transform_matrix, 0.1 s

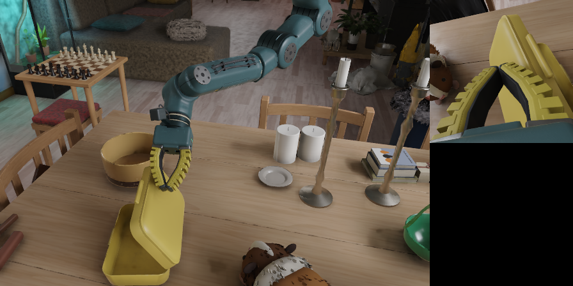R 495 -201 170, 81 14 -57, 17 -99 0, 0. Base. Camera 998 40 632, -81 -22 -54, -27 96 1
matrix: 0.563 0.167 0.809 0.495 0.093 -0.986 0.139 -0.201 0.821 -0.003 -0.571 0.170; gripper: 0.000
base: 0.000 0.000 0.000

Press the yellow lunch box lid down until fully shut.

matrix: 0.566 0.176 0.806 0.513 0.104 -0.984 0.142 -0.238 0.818 0.003 -0.575 0.158
